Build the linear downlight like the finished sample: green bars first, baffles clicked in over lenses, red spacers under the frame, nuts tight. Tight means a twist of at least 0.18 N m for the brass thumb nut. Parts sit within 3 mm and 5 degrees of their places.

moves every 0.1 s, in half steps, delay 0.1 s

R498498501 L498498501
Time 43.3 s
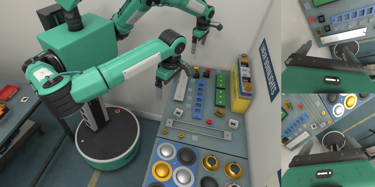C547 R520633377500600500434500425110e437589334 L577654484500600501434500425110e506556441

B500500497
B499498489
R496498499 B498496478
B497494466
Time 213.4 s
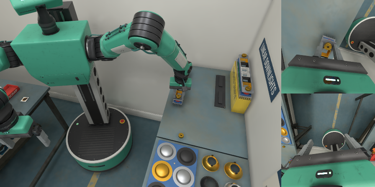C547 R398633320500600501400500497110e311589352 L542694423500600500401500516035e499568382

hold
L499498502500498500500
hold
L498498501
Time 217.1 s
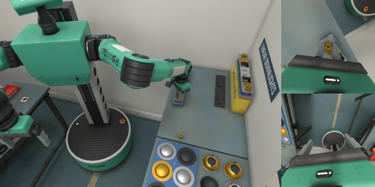C547 R398633320500600501400500497110e311589352 L543694423500600500455500589026e490592363

L497498503500566500500
L497498503500594500500
L497498503500610500500e501492504
L498498501501618498500
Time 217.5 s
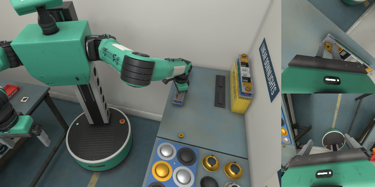C547 R399633320500600501400500497110e311589352 L543694423500600500495500600026e490591363

L497498503501620498500
L497498503500622500500e503490505
L497498503500620500500
L499498502500620500500
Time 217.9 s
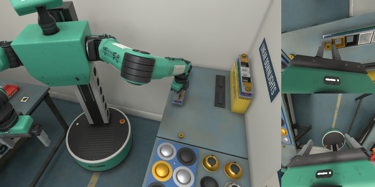C547 R398633320500600501400500497110e311589352 L542694423500600500572500569026e491589365

L499498502500620500500e502488507
L499498502501620498500
L499498502501620498500
L499498502500620500500e504486507
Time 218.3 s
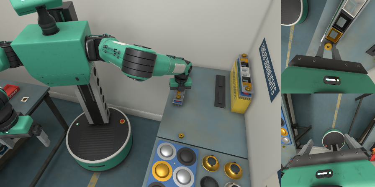C547 R398633320500600501400500497110e311589352 L542694423500600500600500490026e492586366

L499498502498622499500
L499498502498622499500
L499498502501620498500e503486511
L499498502501620498500
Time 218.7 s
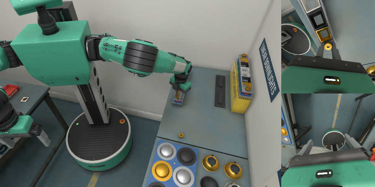C547 R398633320500600501400500497110e311589352 L542694423500600500557500418026e493583369

L499498502501620498500
L499498502500622500500e506480514
L499498502500622500500
L499498502500620500500
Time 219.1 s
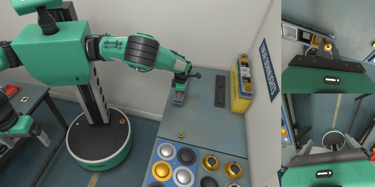C547 R398633320500600501400500497110e311589352 L542694423500600500485500401026e495579372

L499498502499620498500e508476521
L498498501499620498500
L498498501500618500500e509472526
L498498501500606500500
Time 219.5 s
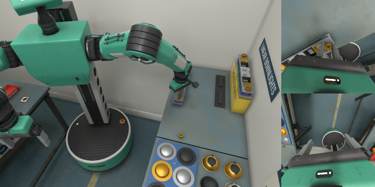C547 R398633320500600501400500497110e311589352 L542694423500600500410500456026e497574376

L498498501500584500509
L498498501500548500500
hold
hold
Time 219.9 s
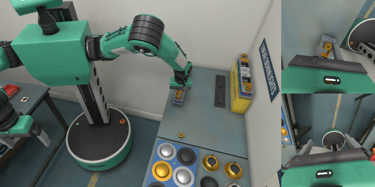C547 R399633320500600501400500497110e311589352 L542694423500600500401500515035e499570380

hold
hold
L499498502498466499500
L499498502498432499500
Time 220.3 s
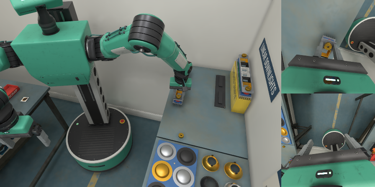C547 R399633320500600501400500497110e311589352 L542694423500600500401500514035e499570380

L498498501500404500500
L498498501500390500500e486526471
L498498501500382500500
L499498504500380500500
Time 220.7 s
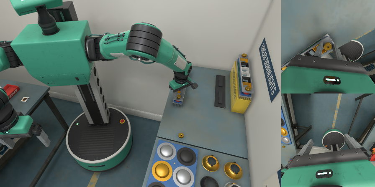C547 R398633320500600501400500497110e311589352 L542694423500600500416500446035e497574376

L499498504499380502500
L499498502499380502500e491522481
L498498501500380500500
L498498501500380500500
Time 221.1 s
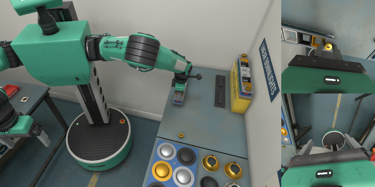C547 R399633320500600501400500497110e311589352 L543694423500600500487500401035e495579371

L498498501500380500500e490518485
L498498501498380499500
L499498504500380500500
L499498504500378500500
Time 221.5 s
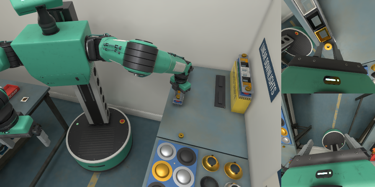C547 R398633320500600501400500497110e311589352 L542694424500600500566500425035e493583368

L498498499500380500500e493514490
L498498501498380499500
L498498501498380499500
L499498504500380500500
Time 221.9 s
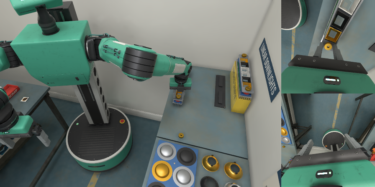C547 R399633320500600501400500497110e311589352 L542694423500600500600500491035e492586366

L499498502500380500500
L498498501500378500500
L498498501499380502500e495508494
L499498502500380500500
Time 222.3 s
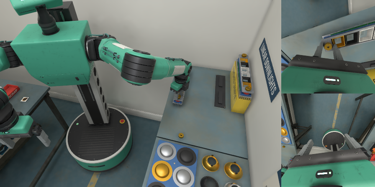C547 R399633320500600501400500497110e311589352 L542694423500600500563500578035e491590364

L499498502498380499500
L498496501500382500500
L498496501500396500500
L498498501500416500488e497504497
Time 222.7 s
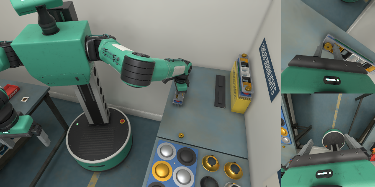C547 R399633320500600501400500497110e311589352 L542694423500600500484500599035e490592363

L497500503500450500500
hold
hold
L499498504500508500500
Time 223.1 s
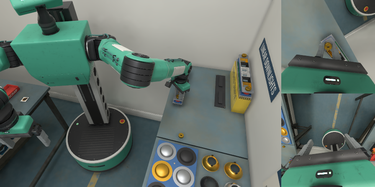C547 R398633320500600501400500497110e311589352 L542694423500600500455500590026e490592363

L499498504500534500500
L499498504500566500500
L499498502500596500500e499494502
L499498502500614500500
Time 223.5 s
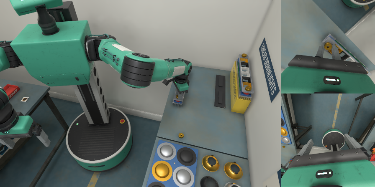C547 R398633320500600501400500497110e311589352 L542694423500600500486500599026e490592363

L499498502501620498500
L499498502499622498500e501488504
L498498501498622499500
L498498501500622500500e502488507
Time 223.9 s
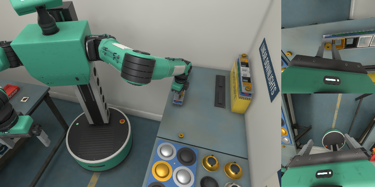C547 R398633320500600501400500497110e311589352 L542694423500600500566500575026e491590364

L498498501500622500500
L498498501500622500500
L498498501501622498500e500488506
L498498501499622498500
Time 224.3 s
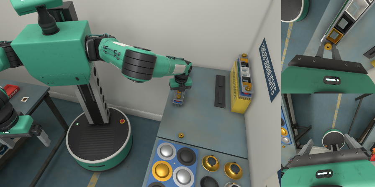C547 R399633320500600501400500497110e311589352 L542694423500600500600500498026e492588366

L498498501498622499500
L498498501500622500500e505486510
L498498501500622500500
L498498501500622500500e505482512
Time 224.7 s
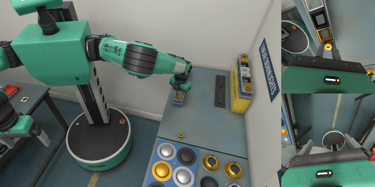C547 R399633320500600501400500497110e311589352 L543694423500600500562500422026e493584368

L498498501500622500500
L498498501500622500500
L498498501501622498500e504480514
L498498501501622498500
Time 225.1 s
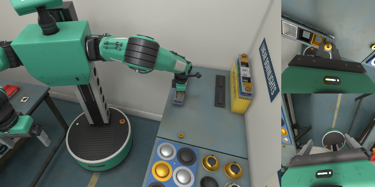C547 R399633320500600501400500497110e311589352 L543694423500600500480500402026e494581370

L498498501500622500500
L497498503500620500500e509478519
L498498501500606500500
L498498501500586500510
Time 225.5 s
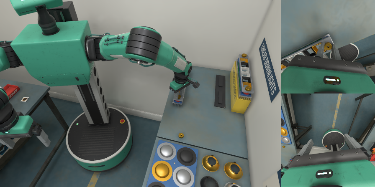C547 R398633320500600501400500497110e311589352 L543694423500600500413500451026e496576374

L498498501500550500509
hold
hold
hold
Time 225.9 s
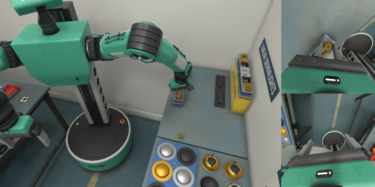C547 R398633320500600501400500497110e311589352 L542695423500600500402500479035e497574376

hold
L499498504500474500500
L499498504500448500500
L499498502500426500500e495514488
L498498501498416499500
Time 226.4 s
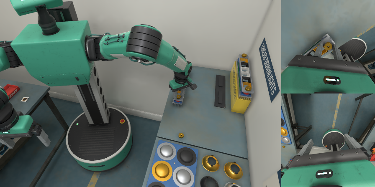C547 R399633320500600501400500497110e311589352 L543695424500600500410500456035e496575375

L498498501498420499500
L497498503500434500488
L498498501500462500500
hold
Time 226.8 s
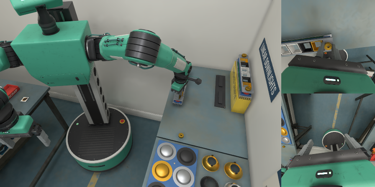C547 R399633320500600501400500497110e311589352 L542695423500600500444500417026e495578373

L499498502500500500500
L499498502500508500500
L499498502500530500500
L499498502500554500500
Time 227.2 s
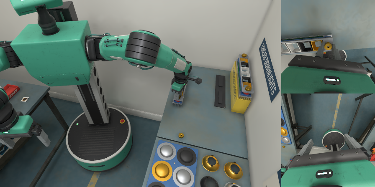C547 R398633320500600501400500497110e311589352 L542695423500600500444500417026e495578372

L498498501500578500500e504484514
L498498501501592498500
L498498501501588498500
L498498501500572500490
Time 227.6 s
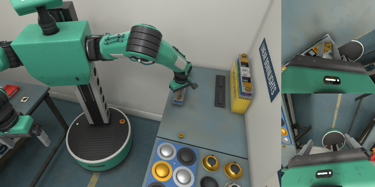C547 R399633320500600501400500497110e311589352 L542695423500600500407500462026e496575375

L498498501500544500490
L498496501500518500490
hold
L498496501500504500500
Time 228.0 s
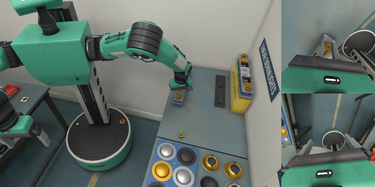C547 R399633320500600501400500497110e311589352 L542695424500600500401500487025e497573377

L498496501498510499500
L498496501498516499500
L499496502500518500500
L499496502500518500500
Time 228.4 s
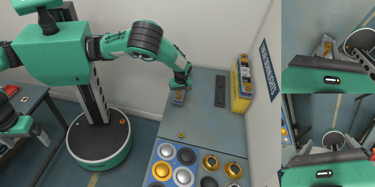C547 R399633320500600501400500497110e311589352 L542695424500600500400500494025e497573377

L499496502500514500500
hold
hold
L499496502500502500512
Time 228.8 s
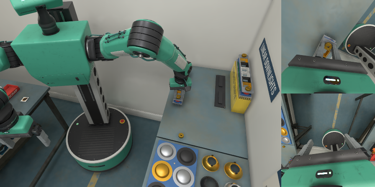C547 R398633320500600501400500497110e311589352 L542695424500600500400500501025e498572378

hold
L498498501
hold
L498496501
L498484501e491488502
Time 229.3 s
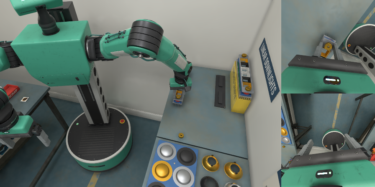C547 R398633320500600501400500497110e311589352 L543694423500600500400500501037e497572378

L497468497500494500503e478484496
L496458478498468499500e453492474
L495456453500440500500e432508453
L494470434500418500500
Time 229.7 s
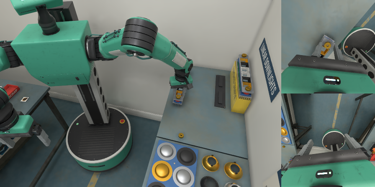C547 R399633320500600501400500497110e311589352 L542688420500600500401500487040e493570376

L494486427500408500500
L494498426500404500500
L494500426499402502500
L493498425498402501500e444538463
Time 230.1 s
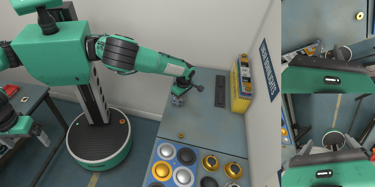C547 R399633320500600501400500497110e311589352 L541686405500600501429501429040e478576365

L493498425498402499500e444534469
L493498425498404499500e446536472
L493500425500404500500e450540473
L494504421499404502500e455544475
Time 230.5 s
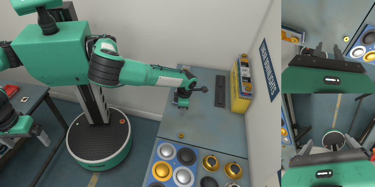C547 R398633320500600501400500497110e311589352 L540686391500600500483500401040e467584358

L494516421498406501500e461544478
L494540427498426499500e475552480
L495560438498450499500e487556482
L495558459500474500500e498548487
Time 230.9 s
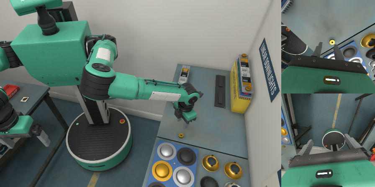C547 R398633320500600501400500497110e311589352 L539692373500600500548500412040e459593354

L498540479
L498518493
hold
L498496501498500499500
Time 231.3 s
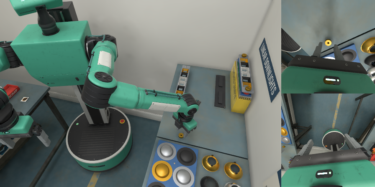C547 R399633320500600501400500497110e311589352 L539700368500600501554501416040e459600352

hold
hold
hold
L499506502500498500500
L499516502500496500500
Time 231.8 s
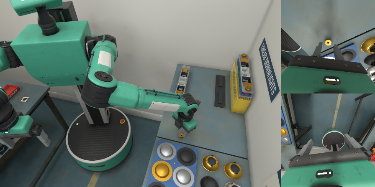C547 R398633320500600501400500497110e311589352 L539700368500600500554500416040e459600352

L498530501500496500500
L498534501500496500500
L499528502
L499516502
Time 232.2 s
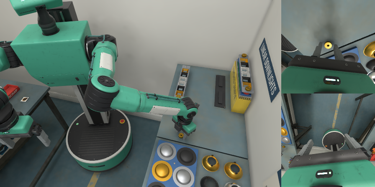C547 R399633320500600501400500497110e311589352 L539706368500600500557500418040e460604351

L498506501
hold
hold
hold
L498498501500500500482
